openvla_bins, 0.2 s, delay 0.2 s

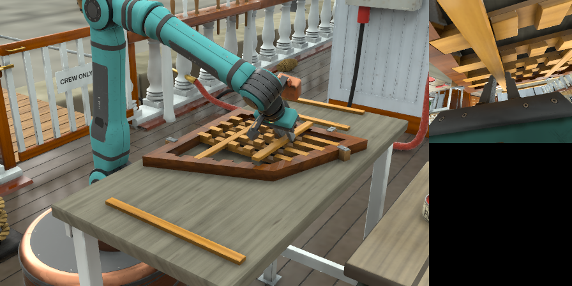R 204 -23 1425, 39 49 78, -80 -24 55, 21. Camera 625, -1 -91 -41

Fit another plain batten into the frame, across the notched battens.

128 128 128 128 127 128 23
